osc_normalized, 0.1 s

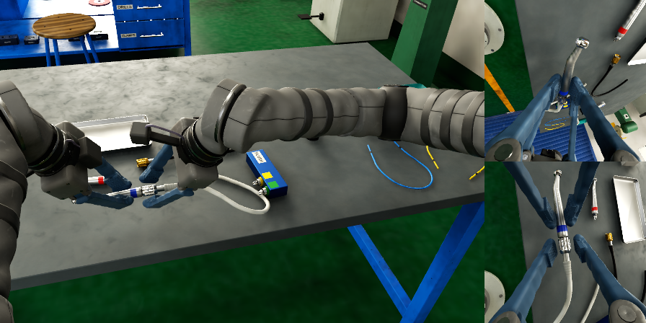R 624 -48 97, 60 12 -79, 71 -54 46, 29. L 655 -5 101, -3 -54 -84, 74 -57 34, 14. Camera 206 290 588, 44 -64 -63, -80 -60 4

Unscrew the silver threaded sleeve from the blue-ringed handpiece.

[0.002, -0.002, 0.000, 0.186, 0.234, -0.008, 0.52, 0.000, 0.000, 0.000, 0.000, 0.000, 0.000, 1.00]
